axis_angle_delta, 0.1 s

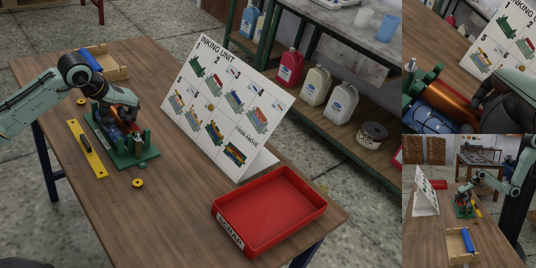R 427 -352 60, 0 0 -100, 69 -72 0, 13, tips 23 33 129, 24 79 131, 8 52 79, -14 50 71. Camera -377 -648 776, 75 4 -66, 16 -98 12

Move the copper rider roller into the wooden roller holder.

position: 0.1 0.0 1.3; gripper: 0.0; thumb: 0.4 3.0 -1.7; index: 0.6 -3.0 -1.8; middle: 0.0 0.1 -0.3; ring: 0.0 0.1 -0.3
